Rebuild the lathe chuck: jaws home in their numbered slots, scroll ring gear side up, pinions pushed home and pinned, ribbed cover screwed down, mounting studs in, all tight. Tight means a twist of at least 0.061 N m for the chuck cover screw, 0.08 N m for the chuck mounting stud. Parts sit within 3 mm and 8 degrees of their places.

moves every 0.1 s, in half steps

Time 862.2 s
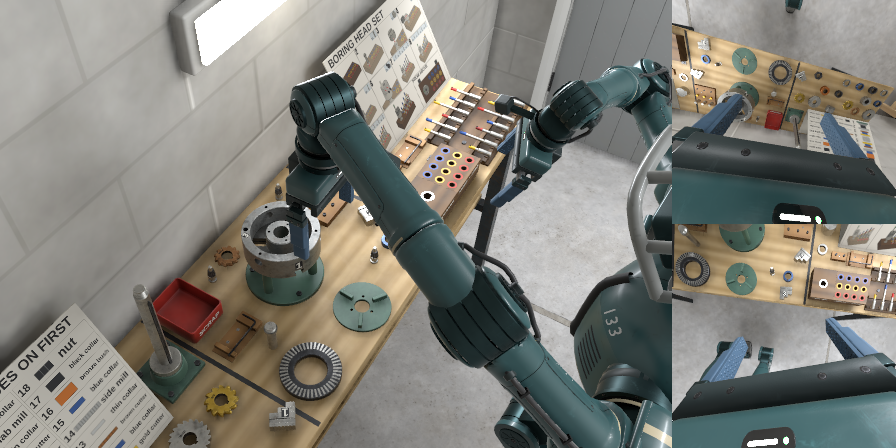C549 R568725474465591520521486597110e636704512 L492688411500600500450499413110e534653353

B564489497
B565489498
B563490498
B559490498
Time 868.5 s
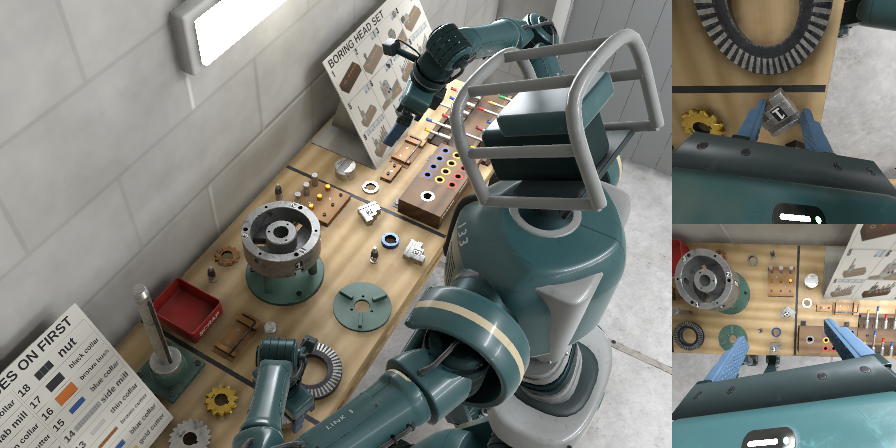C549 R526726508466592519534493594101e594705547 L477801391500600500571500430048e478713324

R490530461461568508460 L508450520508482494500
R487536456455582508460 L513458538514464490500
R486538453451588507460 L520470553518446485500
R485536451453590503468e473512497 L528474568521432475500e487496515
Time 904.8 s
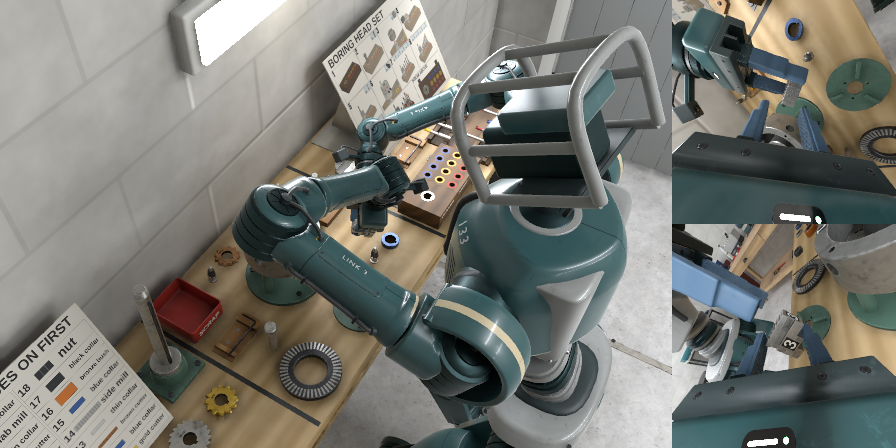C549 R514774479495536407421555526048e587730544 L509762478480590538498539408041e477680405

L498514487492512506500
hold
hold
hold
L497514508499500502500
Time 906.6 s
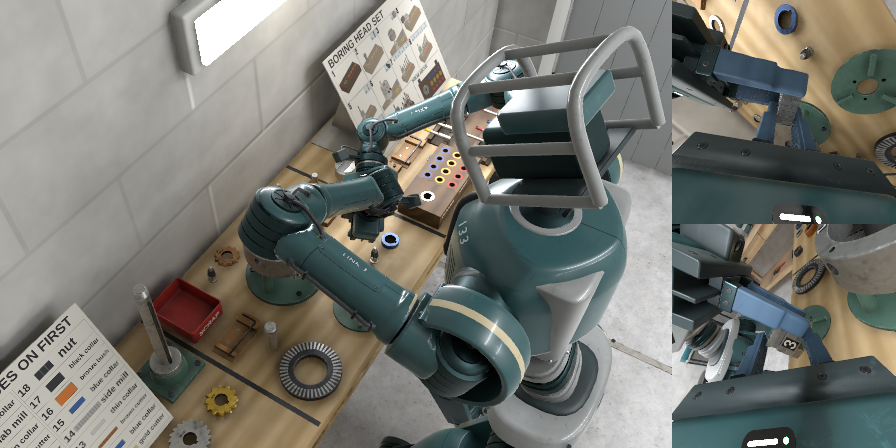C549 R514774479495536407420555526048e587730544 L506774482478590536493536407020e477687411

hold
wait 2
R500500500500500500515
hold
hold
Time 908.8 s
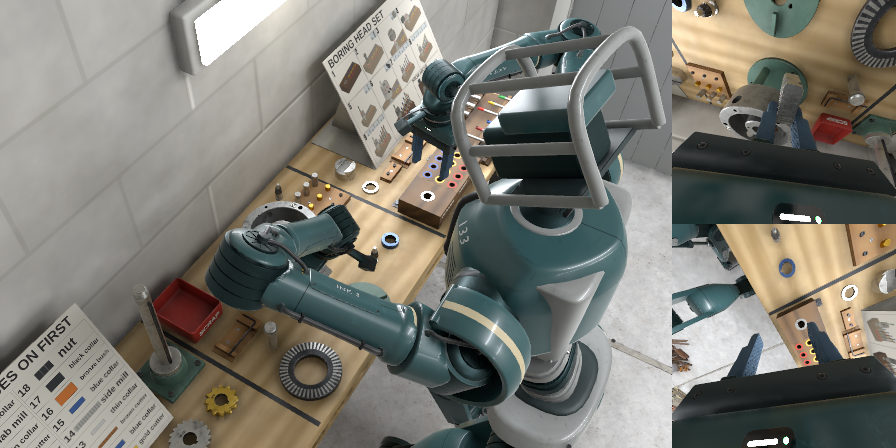C549 R547759511499600496429502570063e616706545 L482769454475591534438512422020e470677378

R509498505 L382474467482526511500e484536415
L378474487484516505500e495516458
L379474508485504499500e496506499
L389482524488490492500e493512534
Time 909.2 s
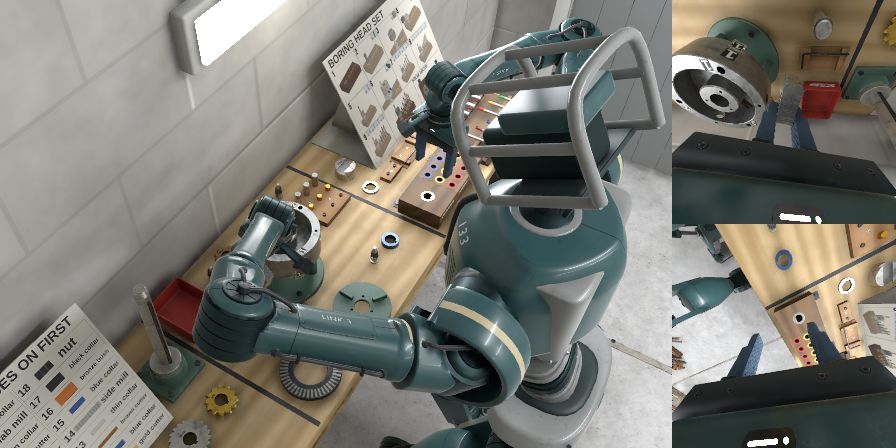C549 R548758512500600500429500570063e616706545 L459764450475593527429501430020e468682368

L403492539491476484500e493518565
L425502555490460480500e495528591
L450512568489446475500e501540612
L470520572491438476500e509548619
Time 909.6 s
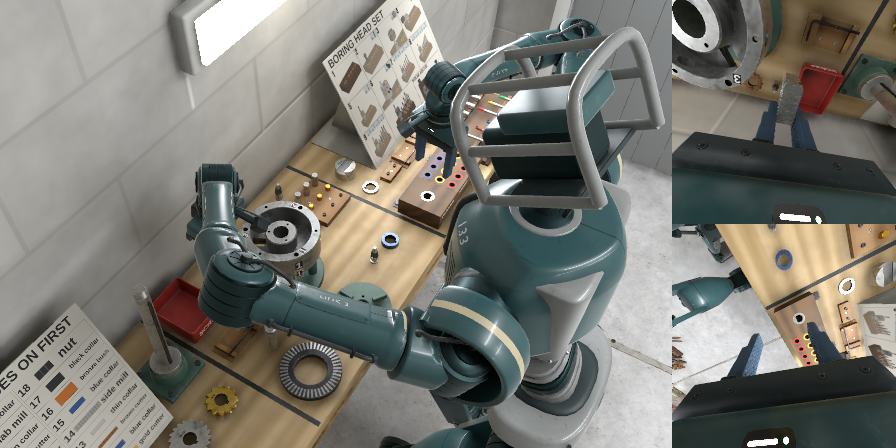C549 R548759512500600500429500570063e616706545 L439765461485598511452503412020e467688386

L478522565492442480500e518548609
L485522552491450484500e527550597
L489522545492458487500e532554593
L493526534494470492500
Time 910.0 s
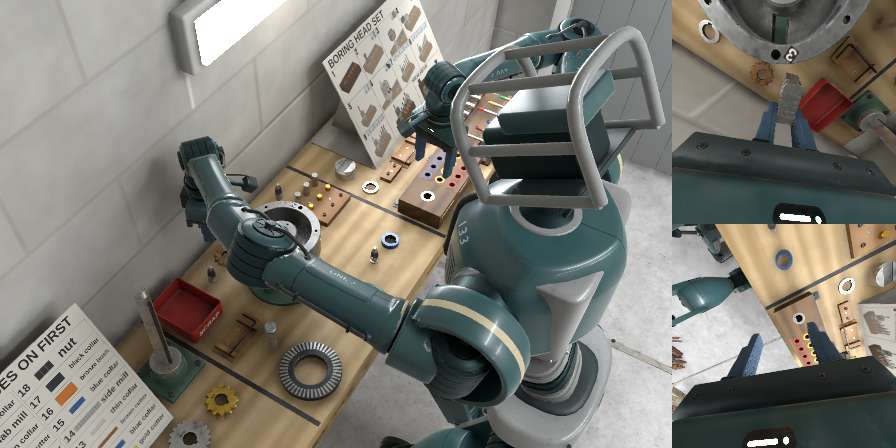C549 R548759512500600500429500570063e616706545 L435770473497600501490500401020e473700409

L494524519497482495500
L496514507499492497500
hold
R500500500
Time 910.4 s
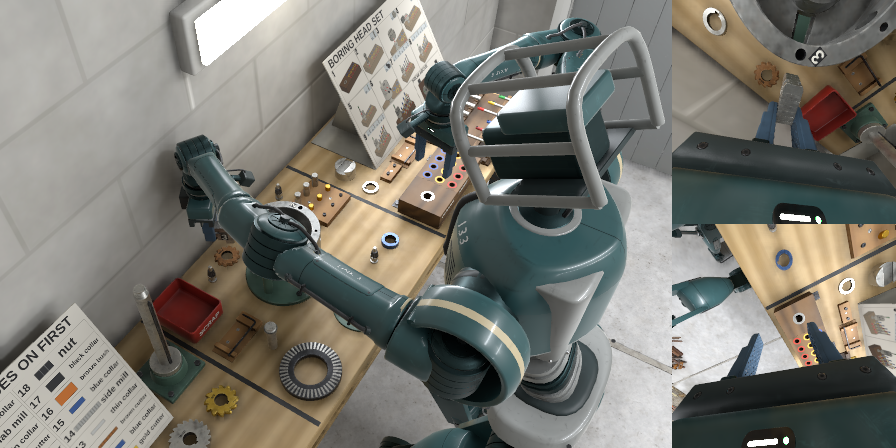C549 R548759512500600500429500570063e616706545 L434774476499600499498499400020e476706415

hold
hold
L500502500
L502518501
L504536499
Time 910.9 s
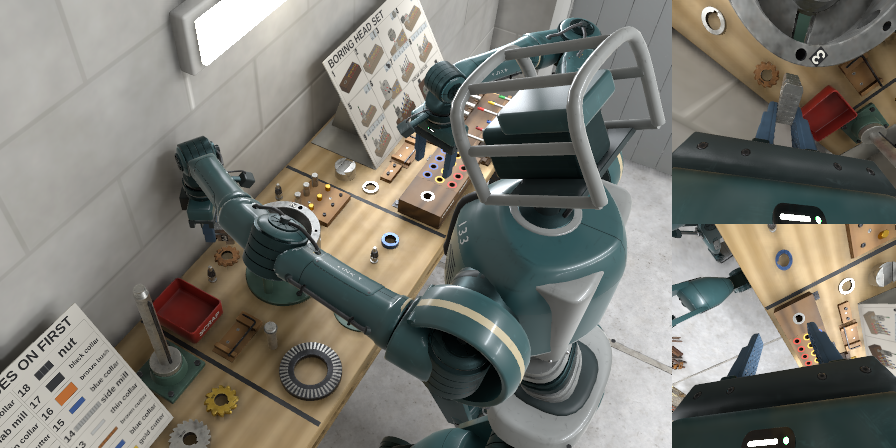C549 R548759512500600500429500570063e616706545 L435775476499600499498499400020e476707415

L506550500
L509552499501498498500
L515536501
L520516498
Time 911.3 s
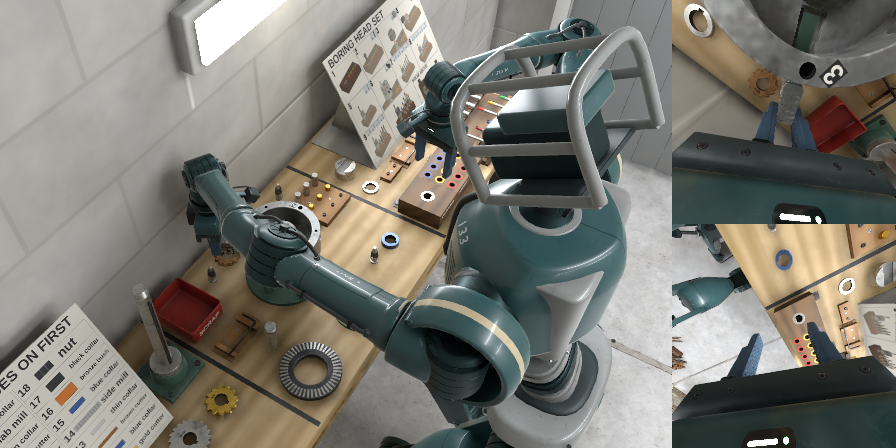C549 R548759512500600500429500570063e616706545 L436785476500600499499499400020e476712415

L520502498
L517498499
L515498501
hold
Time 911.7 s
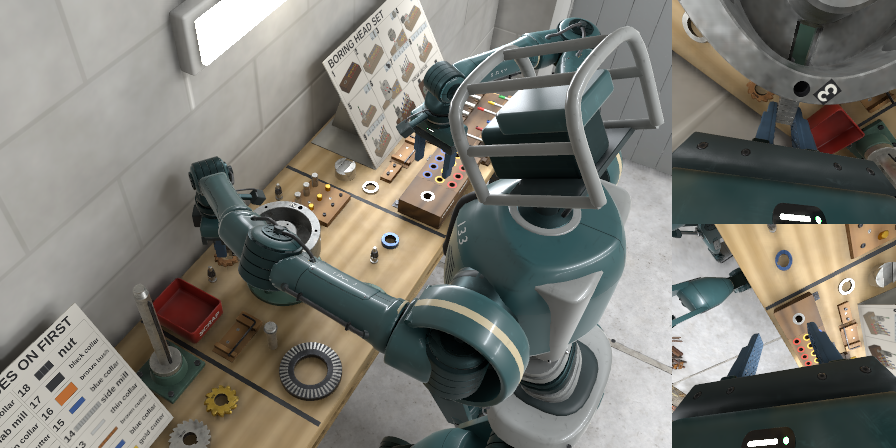C549 R548759512500600500429500570063e616706545 L439786476499600499499499400020e474710413

hold
L506496502
L501496503
L506496502501502498500
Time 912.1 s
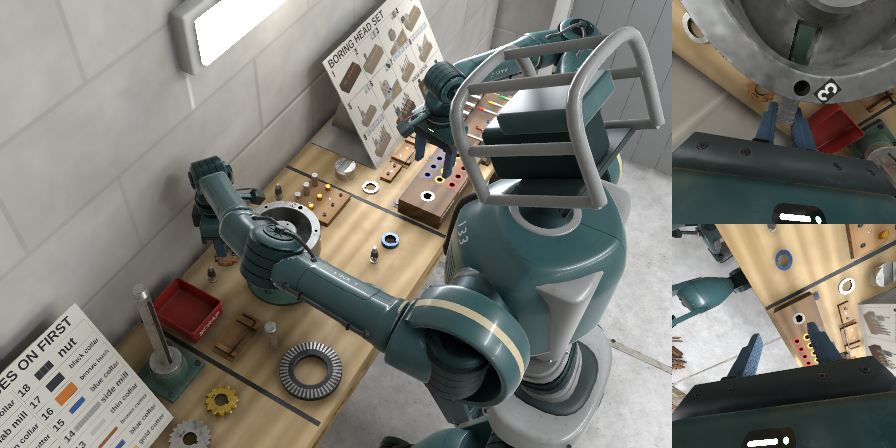C549 R548759512500600500429500570063e616706545 L439786476499600499499499400020e475710414

L513498500
hold
L515498501
hold
hold
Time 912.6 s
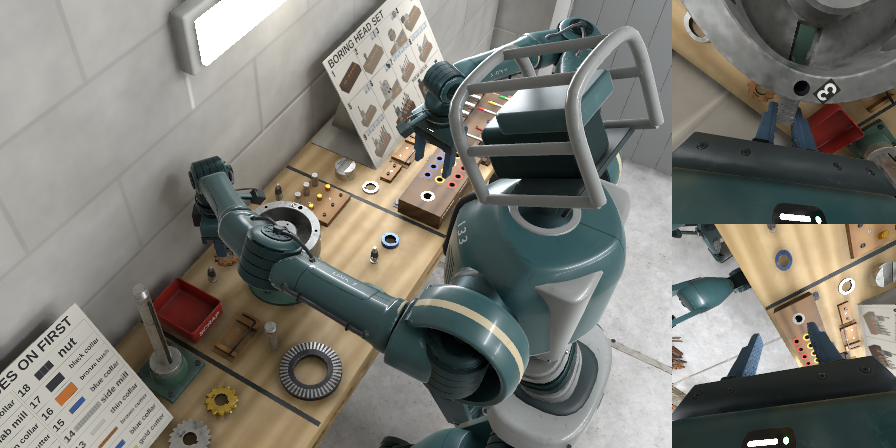C549 R548759512500600500429500570063e616706545 L439786476498600500499500400020e474709413

L506502500
L502504501
L506504502
L512502502
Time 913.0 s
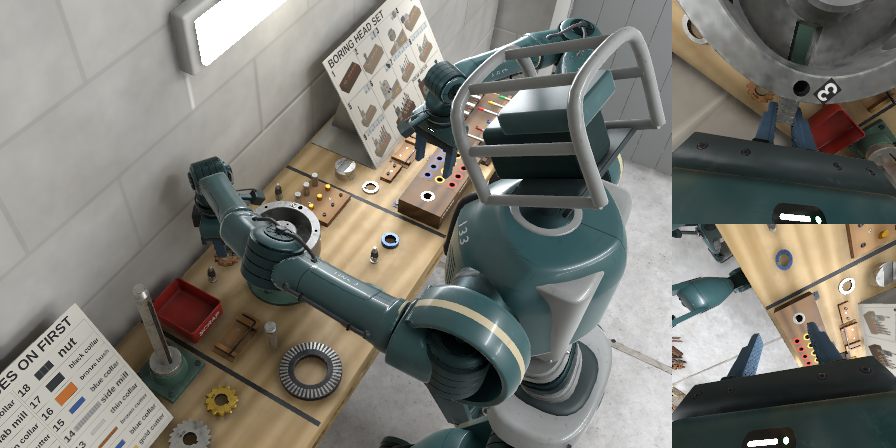C549 R548759512500600500429500570063e616706545 L439786476499600499498499400020e475710413

L515500501
hold
hold
L508498503
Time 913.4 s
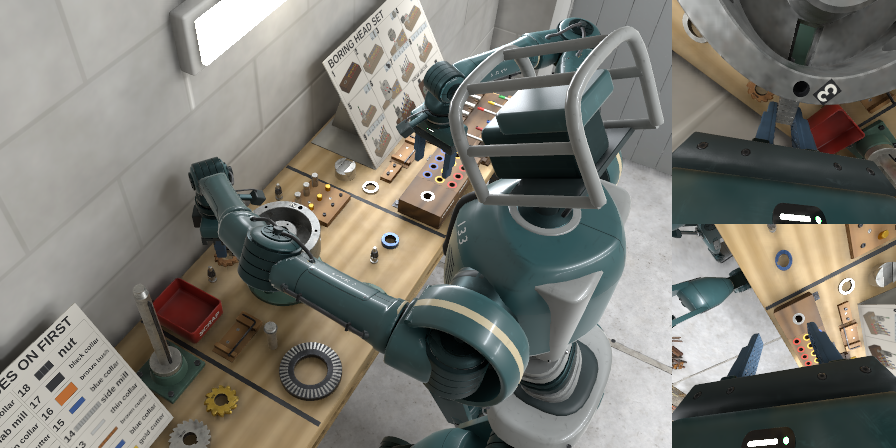C549 R548759512500600500429500570063e616706545 L439786476499600500499500400020e474710413

L504494501
L501492503
L504492501
L508496501
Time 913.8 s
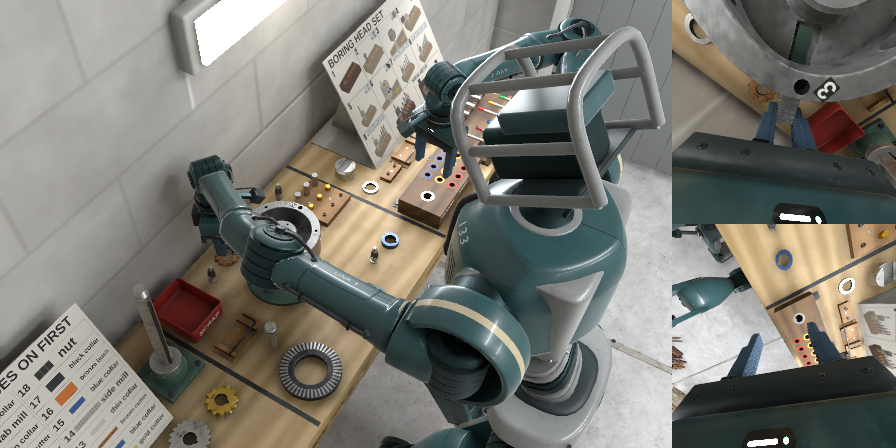C549 R548759512500600500429500570063e616706545 L439785476499600499498499400020e475710413

L513498500
hold
hold
L508502501
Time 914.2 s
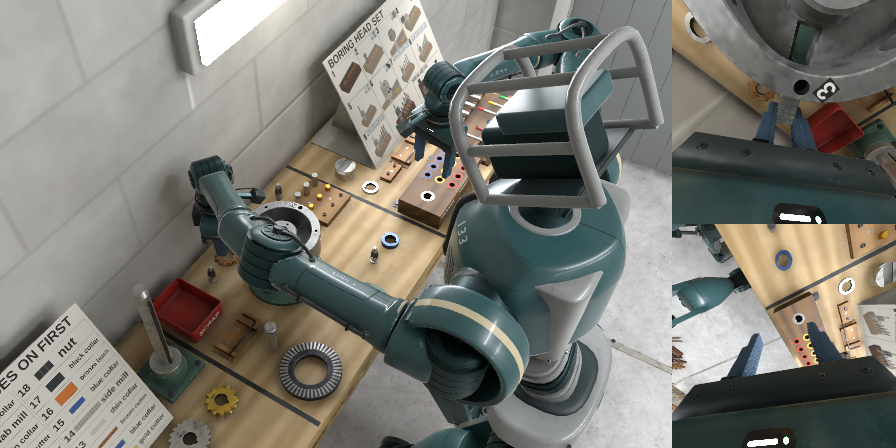C549 R548759512500600500429500570063e616706545 L439785476499600500499500400020e474709413

L504506501
L502508501
L504506501
L508502501
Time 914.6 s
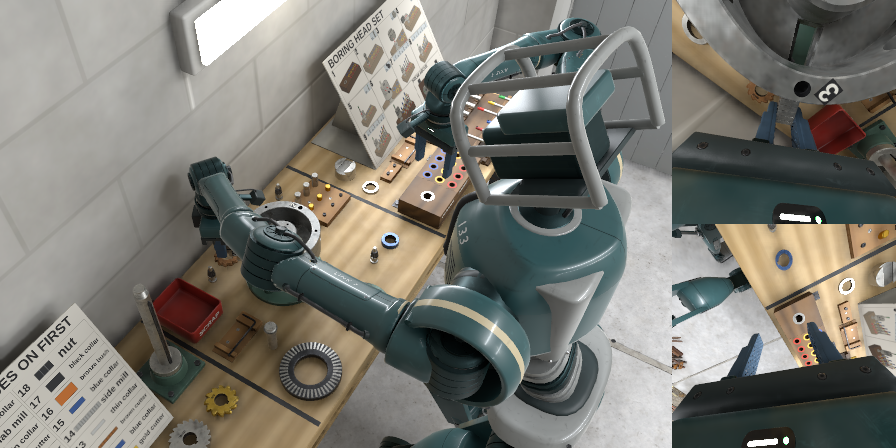C549 R548759512500600500429500570063e616706545 L439787476500600499498499400020e475711414

L513500500
hold
hold
hold
L506498500
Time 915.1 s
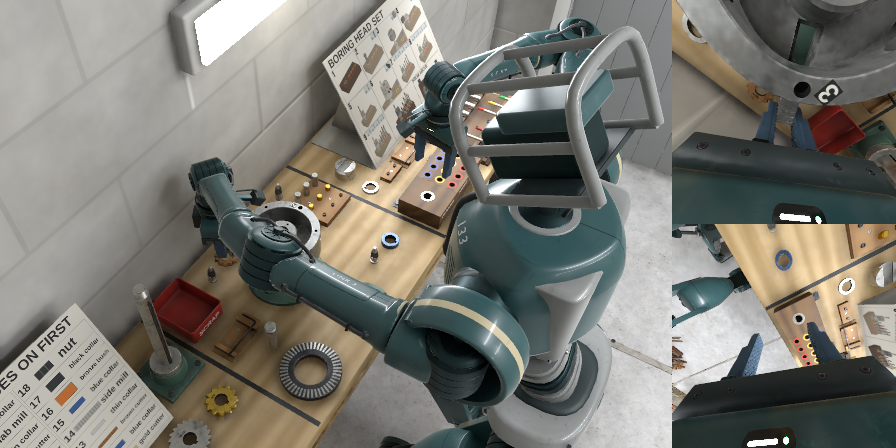C549 R548759512500600500429500570063e616706545 L439787476499600500499500400020e474710413

L501494498
L505494497
L511496497
L515498499
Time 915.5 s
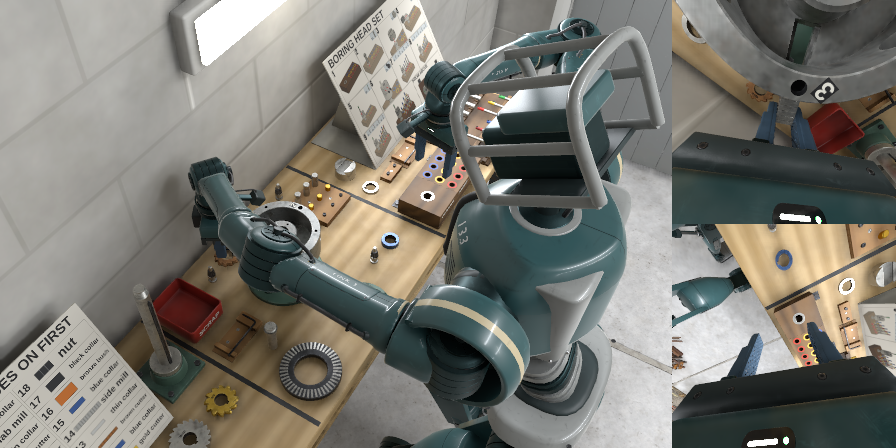C549 R548759512500600500429500570063e616706545 L439786475499600500499500400020e474710412

L515498501
hold
hold
L506498506
L501498511
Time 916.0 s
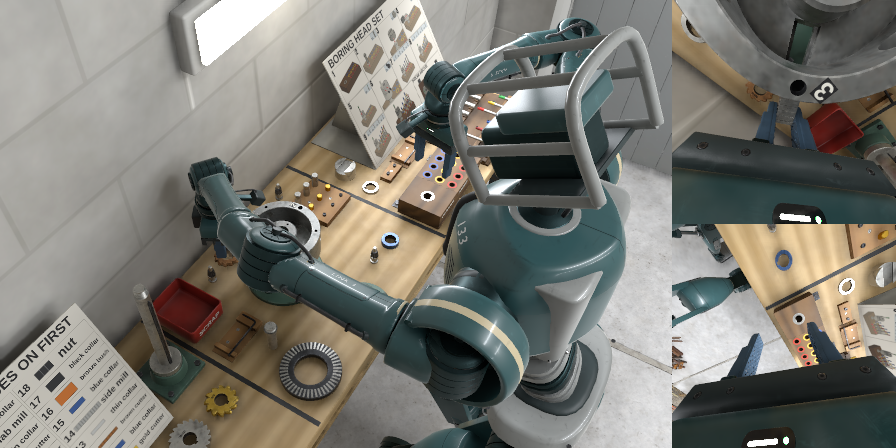C549 R548759512500600500429500570063e616706545 L439786475499600499499499400020e474710413

L506498508
L512500502
L515500501
hold
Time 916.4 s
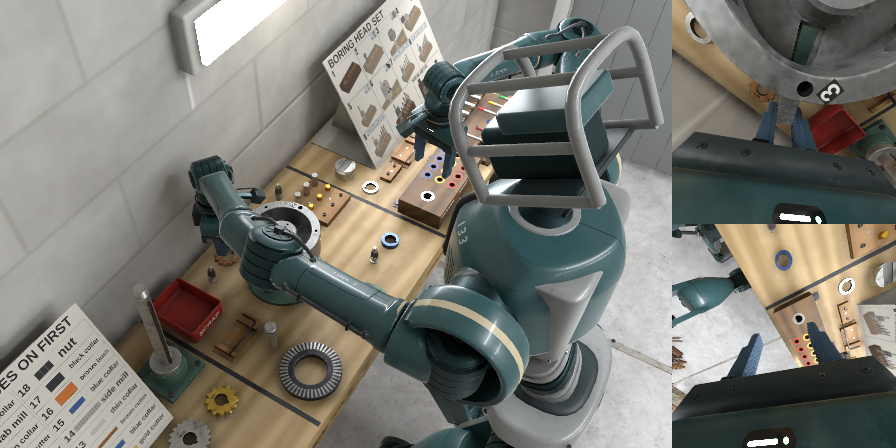C549 R548759512500600500429500570063e616706545 L439786476499600500499500400020e475710413

hold
L506500502
L497500501
L494502498500500500500
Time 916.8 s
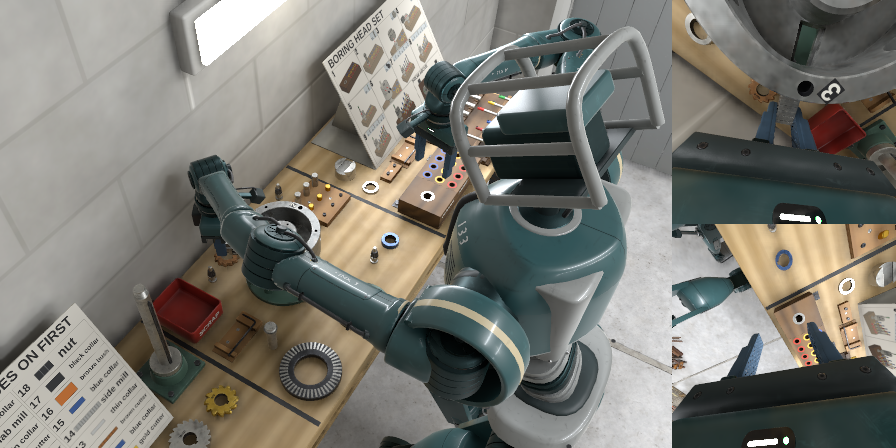C549 R548759512500600500429500570063e616706545 L439786476500600499498499400020e475711414

L491504495499500502500
L495504496499500502500
hold
L506498500
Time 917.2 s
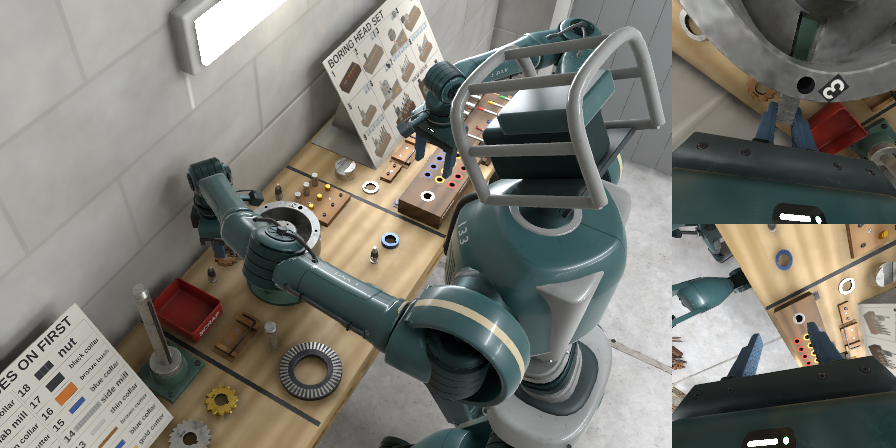C549 R548759512500600500429500570063e616706545 L438787476499600499498499400020e475712414

L511496499
L511496499
L511498499
hold
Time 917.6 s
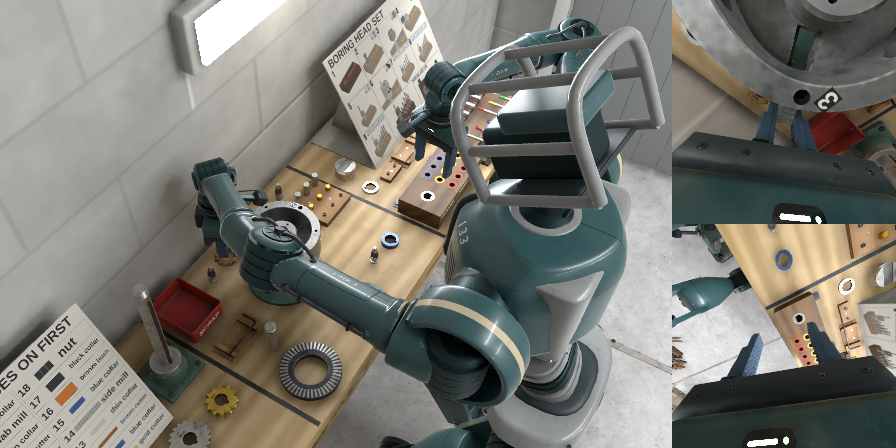C549 R548759512500600500429500570063e616706545 L440787476498600499499499400020e474710413

hold
hold
L509498499
L520498498
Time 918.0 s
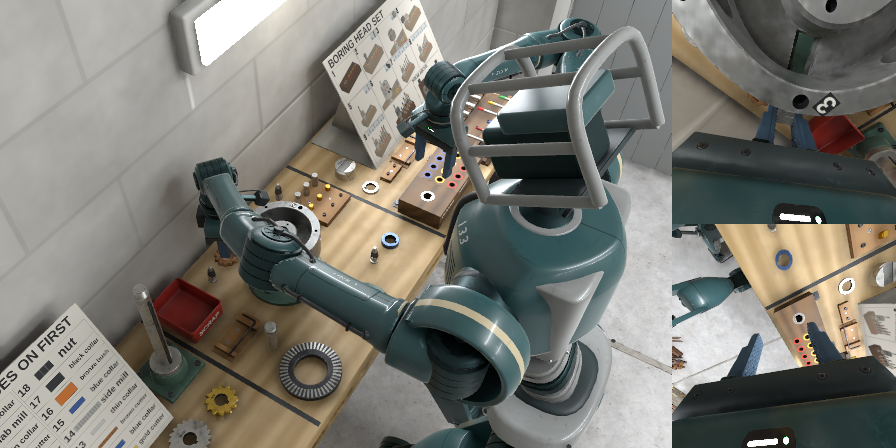C549 R548759512500600500429500570063e616706545 L441787476498600499499499400020e474710412

L522498499e498480493
L522498497e498478493
L522498499e498486493
L518498497e497492491
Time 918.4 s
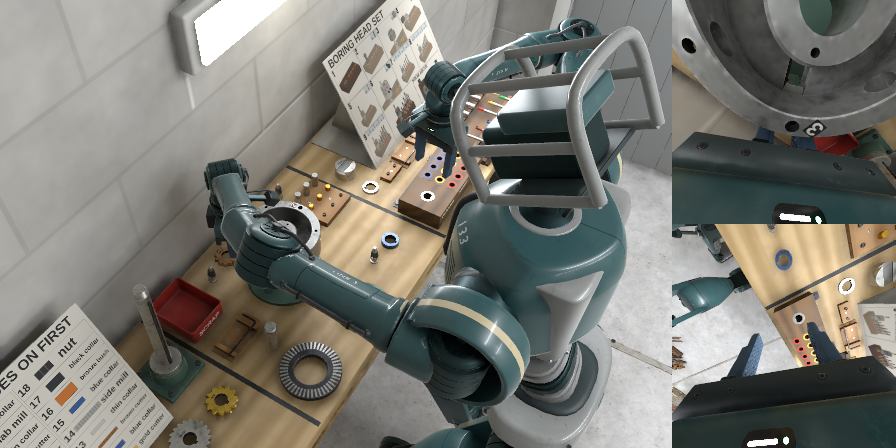C549 R548759512500600500429500570063e616706545 L445787476498600499499499400020e473706411

L511498497
L505500497500500500510
hold
hold
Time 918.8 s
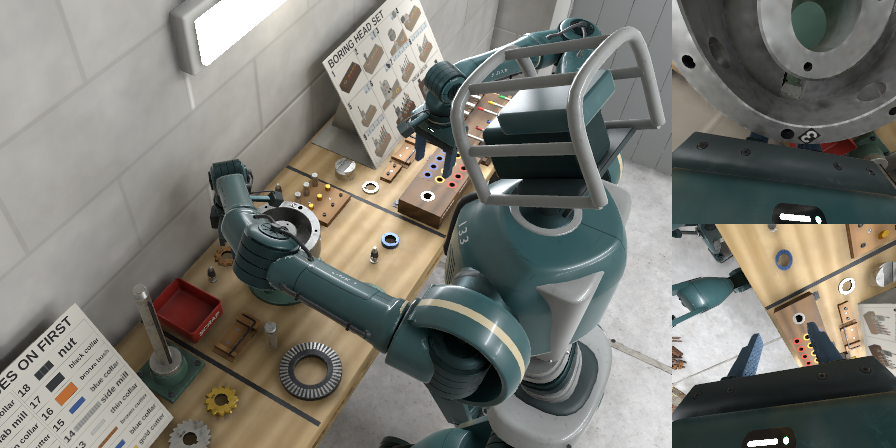C549 R548759512500600500429500570063e616706545 L447787476498600499499499400028e473705410

hold
L497500501
L489498503498500493500
L482496503499500485500
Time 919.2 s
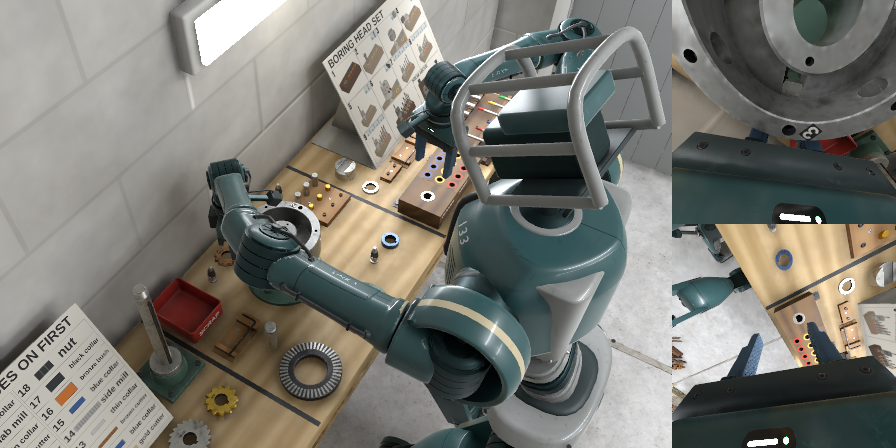C549 R548759512500600500429500570063e616706545 L446787476500600499499499400030e474707411

L480496502501500484500
L483496501500500487500
L490498499501500492500
hold
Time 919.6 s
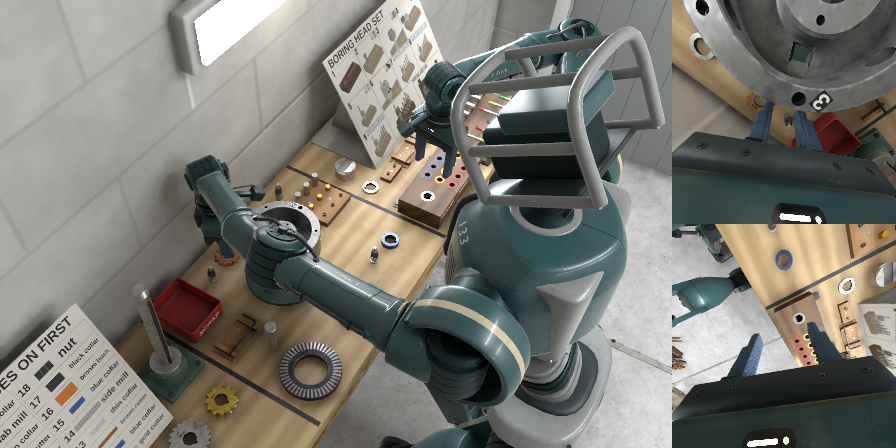C549 R548759512500600500429500570063e616706545 L442786476510599499499499400030e476712415

hold
L500500500499500502470
hold
hold
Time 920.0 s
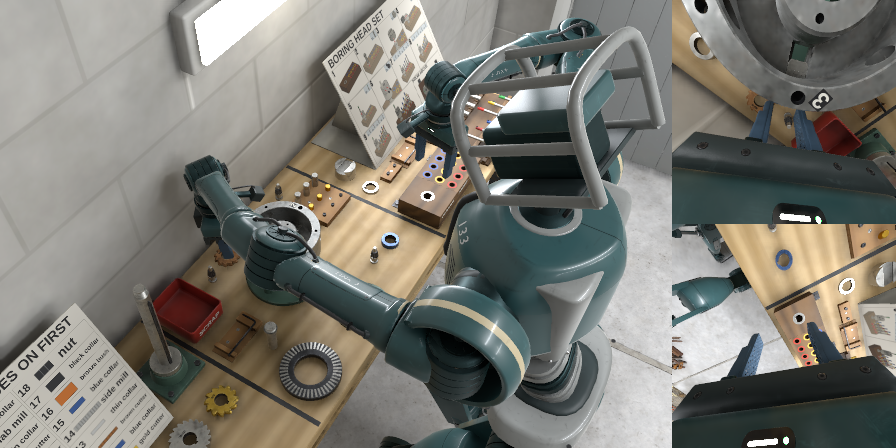C549 R548759512500600500429500570063e616706545 L442786476510600499499499400030e476712415

hold
hold
hold
hold
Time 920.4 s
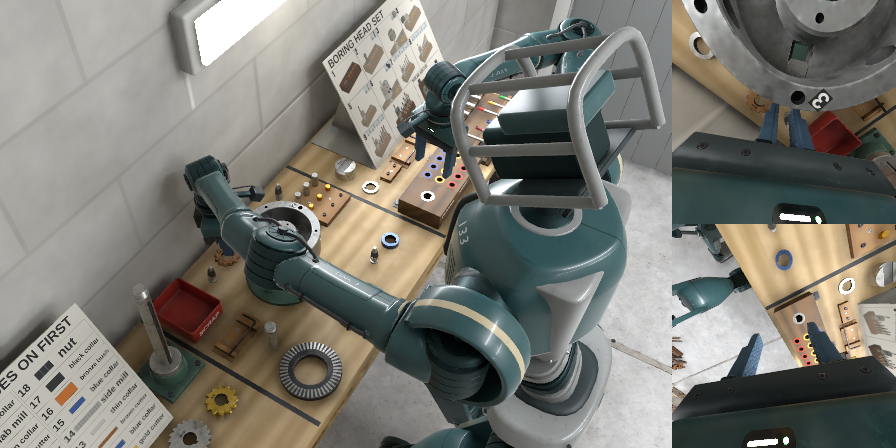C549 R548759512500600500429500570063e616706545 L442786476510600499499499400011e476712415

hold
hold
hold
L502500501
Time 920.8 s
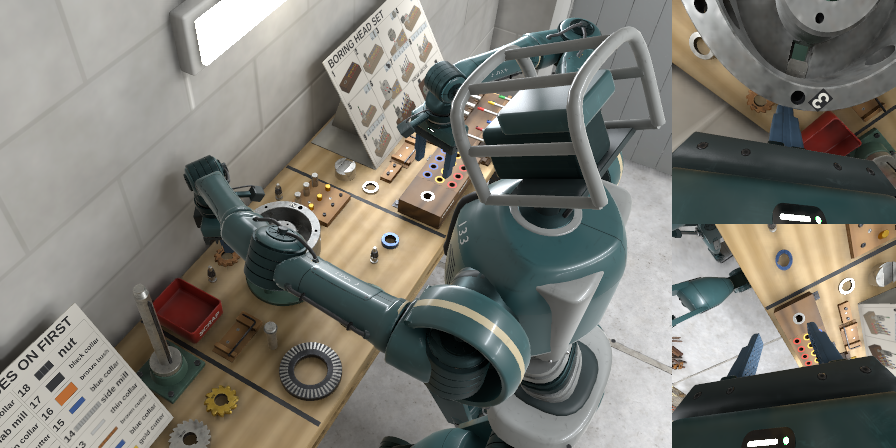C549 R548759512500600500429500570063e616706545 L442786476510600499499499400000e476712415

L510500501
L521500501
L525500500
L523498499
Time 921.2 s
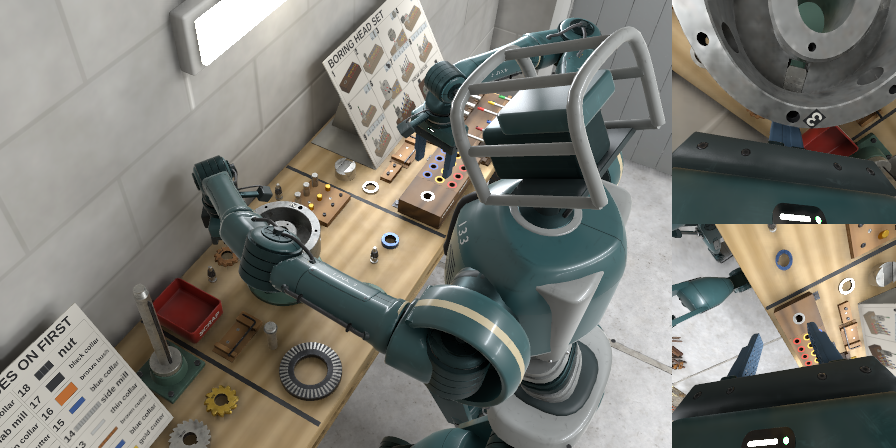C549 R548759512500600500429500570063e616706545 L447786476509600499499499400000e474710413

L515500499
L504500499
L504500501499500497500
hold
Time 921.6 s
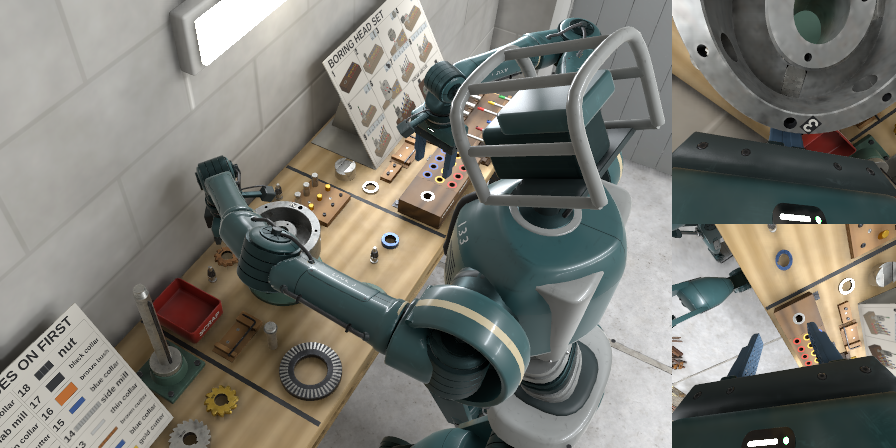C549 R548759512500600500429500570063e616706545 L448786476509600499499499400000e474709412

hold
L500484500
L494466500
L489450501
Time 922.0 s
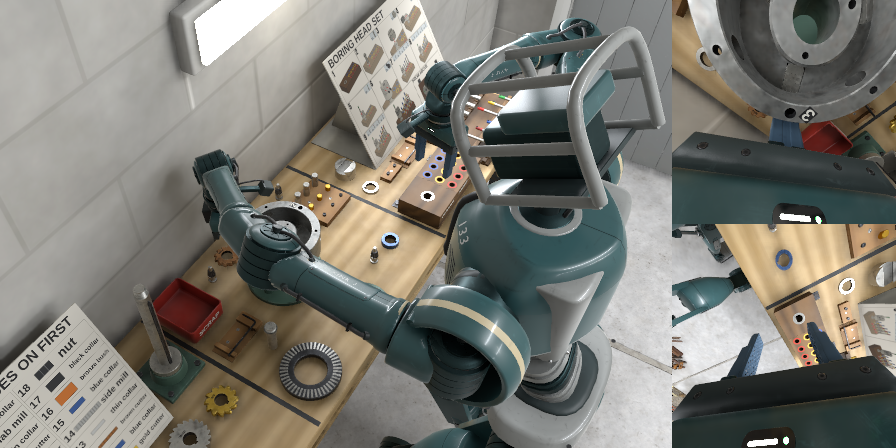C549 R548759512500600500429500570063e616706545 L447781476510599499499499400000e474708412

L485446499500500500533
L487442494500502500500
L492442487502502501500
R500500500 L506452468503504503500
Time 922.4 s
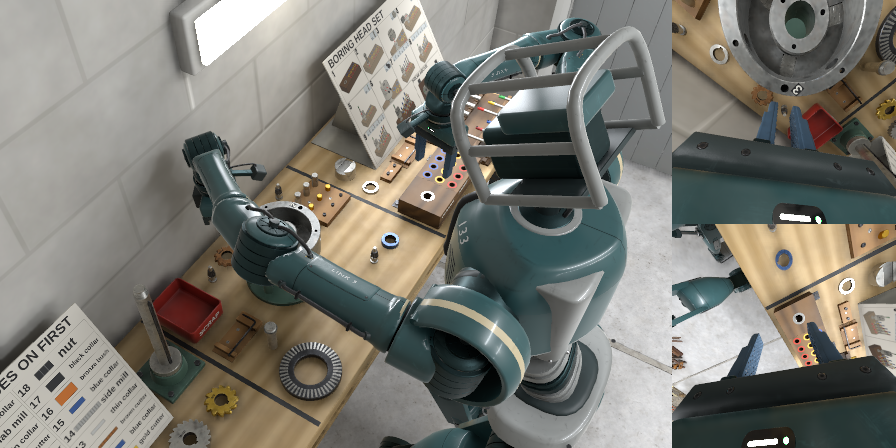C549 R548759512500600500429500570063e616706545 L445768474509600500497500400023e473701409

L522466448504508506500e473442422
L535480432504510506500e477442406
L546490420506512506500e482448397
L552504414506518506500
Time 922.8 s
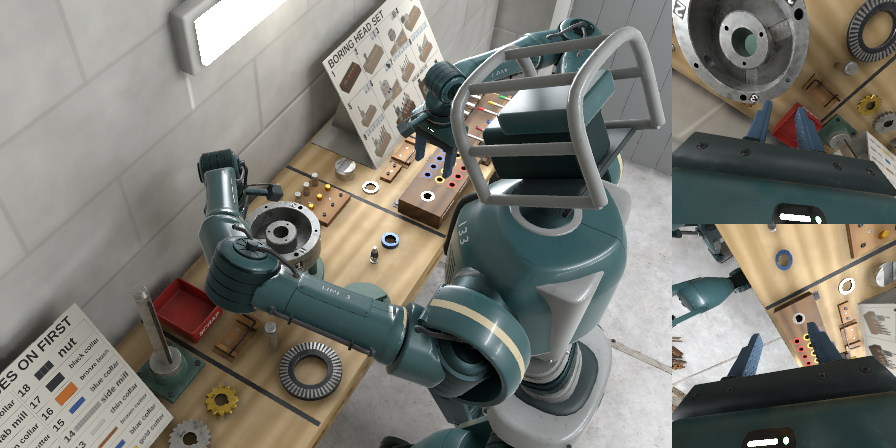C549 R548759512500600500429500570063e616706545 L453765458504600504488504401033e468689389

L558516410504524506500
L562532409501528504500
L565544414499532504500
L562554422499536504500
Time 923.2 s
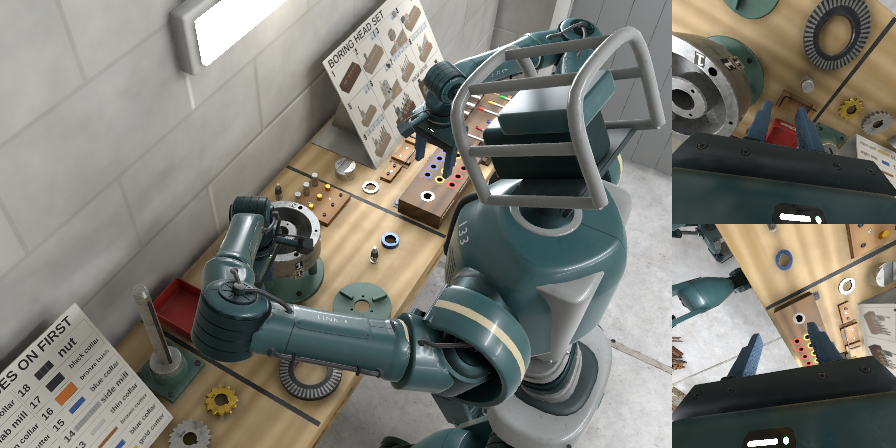C549 R548759512500600500429500570063e616706545 L466772439501600505466505406033e466686370

L561560423497538503500e496530444
L559564429495538503500e493544451
L558568433496540501500e494554456
L554564440496536501500e496558463
